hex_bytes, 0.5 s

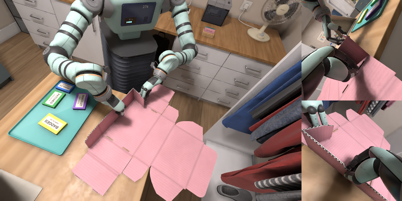R -60 546 337, -7 97 24, 85 18 -49, 0, tips 13 32 103, 18 42 104, 4 43 104. L 54 575 428, -9 94 -32, 65 30 70, 0, tips 13 -39 102, 18 -45 104, 4 -46 103. Base. Camera 1439, 11 80 59, 99 -14 0

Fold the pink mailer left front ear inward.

800800800800800800FFF80080080080080080080080080089E5AD8B485CA96717F087F38808318077B78228007FE817800800800
